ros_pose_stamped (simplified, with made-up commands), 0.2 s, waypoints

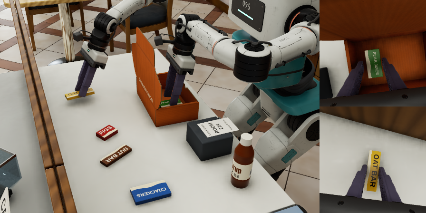R 708 -126 42, 43 7 -90, 15 -99 -1, 30. L 436 62 68, 21 0 -98, -2 -100 0, 47. Base. Camera 849 1114 770, -28 -79 -55, -94 33 0
right_pose: {position: {x: 0.7083, y: -0.1265, z: 0.0416}, orientation: {x: -0.972, y: -0.075, z: -0.221, w: 0.020}}
right_gripper: {position: 0.0299}
left_pose: {position: {x: 0.4359, y: 0.0615, z: 0.0676}, orientation: {x: -0.994, y: 0.008, z: -0.106, w: 0.002}}
left_gripper: {position: 0.0469}
base: {forward: 0.0000, left: 0.0000, turn_left: 0.000}

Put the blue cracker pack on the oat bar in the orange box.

right_pose: {position: {x: 0.7081, y: -0.1273, z: 0.0857}, orientation: {x: -0.974, y: -0.071, z: -0.215, w: 0.017}}
right_gripper: {position: 0.0261}
left_pose: {position: {x: 0.4411, y: 0.0851, z: 0.0926}, orientation: {x: -0.994, y: 0.008, z: -0.105, w: 0.001}}
left_gripper: {position: 0.0769}
